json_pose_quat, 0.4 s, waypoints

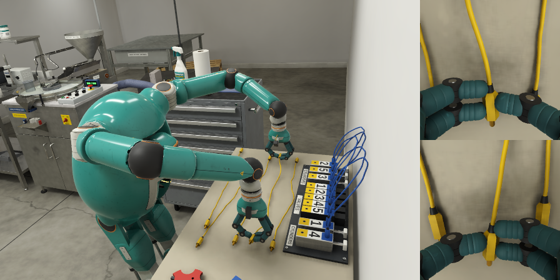R 534 -181 26, 1 -8 -100, 100 2 1, 6, tips 0 -11 128, 12 12 130, -12 12 130. L 518 335 27, 2 7 -100, -100 3 -2, 5, tips 0 13 128, 12 -10 130, -12 -10 130. Base. Camera 763 -923 737, -38 82 -43, 92 37 -10
{"right": {"position": [0.534, -0.181, 0.026], "rotation": [0.032, 0.700, 0.713, -0.023], "gripper": 0.006, "thumb": [0.000, -0.011, 0.128], "index": [0.012, 0.012, 0.130], "middle": [-0.012, 0.012, 0.130]}, "left": {"position": [0.518, 0.335, 0.027], "rotation": [0.033, -0.696, 0.717, 0.019], "gripper": 0.005, "thumb": [0.000, 0.013, 0.128], "index": [0.012, -0.010, 0.130], "middle": [-0.012, -0.010, 0.130]}, "base": [0.000, 0.000, 0.000]}

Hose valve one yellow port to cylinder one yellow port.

{"right": {"position": [0.533, -0.175, 0.035], "rotation": [0.031, 0.700, 0.713, -0.024], "gripper": 0.000, "thumb": [0.000, 0.003, 0.119], "index": [0.012, -0.001, 0.122], "middle": [-0.012, -0.001, 0.123]}, "left": {"position": [0.517, 0.330, 0.035], "rotation": [0.032, -0.696, 0.717, 0.021], "gripper": 0.000, "thumb": [0.000, -0.003, 0.119], "index": [0.012, 0.003, 0.123], "middle": [-0.012, 0.004, 0.123]}}
